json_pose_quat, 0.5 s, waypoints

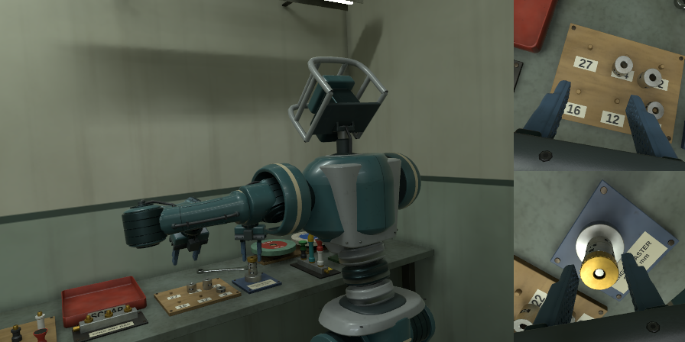R 460 64 943, 1 1 -100, -69 -73 -1, 45. L 421 335 1009, 55 0 -84, 1 -100 0, 58. Base. Camera -720 740 1365, 85 -52 -7, -52 -85 -6
{"right": {"position": [0.460, 0.064, 0.943], "rotation": [0.004, -0.929, 0.369, -0.002], "gripper": 0.045}, "left": {"position": [0.421, 0.335, 1.009], "rotation": [0.001, -0.958, -0.005, -0.286], "gripper": 0.058}, "base": [0.000, 0.000, 0.000]}

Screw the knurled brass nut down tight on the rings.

{"right": {"rotation": [0.004, -0.988, -0.157, -0.004]}}
